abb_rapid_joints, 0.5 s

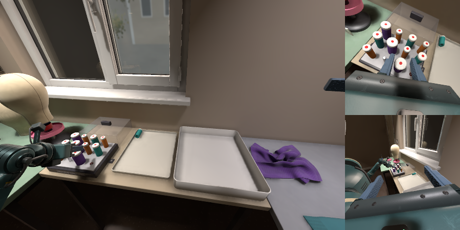R joints 14 52 67 138 -50 83 -4, 235 -274 430, 58 81 -7, 81 -57 17, 110. L joints 12 37 8 122 -147 82 14, 509 369 129, 77 3 -64, 3 -100 -1, 42. Torso joints 319. Base. Camera 119 -9 493, 86 -9 -50, -10 -99 0
T_ROB_R: MoveAbsJ [14.4,52.3,66.6,137.6,-50.3,83.5,-3.9], vmax, fine, tool0;
T_ROB_R: g_MoveTo 110.0;
T_ROB_L: MoveAbsJ [11.5,37.2,7.9,121.6,-147.3,82.0,13.8], vmax, fine, tool0;
T_ROB_L: g_MoveTo 42.0;
Set_torso [319.4];
Set_base [0.0,0.0,0.0];

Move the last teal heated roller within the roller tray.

T_ROB_R: MoveAbsJ [14.4,52.4,66.6,137.6,-50.3,83.5,-3.9], vmax, fine, tool0;
T_ROB_L: MoveAbsJ [32.2,33.5,-11.6,112.8,-153.0,90.5,16.1], vmax, fine, tool0;
T_ROB_L: g_MoveTo 38.0;
Set_base [0.1,0.0,0.0];
